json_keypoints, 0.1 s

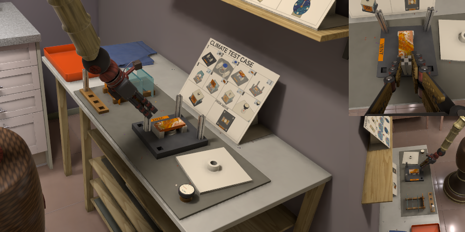R 607 189 152, 65 2 -76, 2 -100 -1, 18. Camera 86 -856 836, 44 73 -52, 88 -48 7
{"arm": {"points": [528.8, 186.0, 243.2, 606.6, 207.5, 152.5, 607.5, 169.6, 152.1]}}

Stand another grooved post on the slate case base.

{"arm": {"points": [537.1, 141.5, 238.5, 615.4, 157.5, 147.8, 615.9, 128.4, 147.8]}}
